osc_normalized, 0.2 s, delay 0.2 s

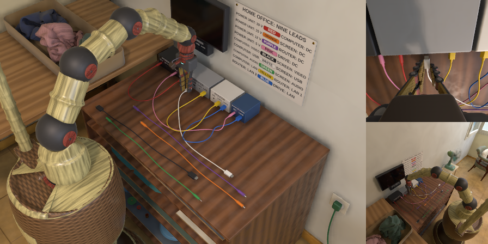R 728 140 744, -1 0 -100, -1 -100 0, 16. Base. Camera -301 -990 2063, 46 53 -71, 73 -68 -2

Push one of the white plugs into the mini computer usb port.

[0.006, 0.004, 0.005, 0.000, 0.000, 0.000, 0.90, 0.000, 0.000, 0.000]
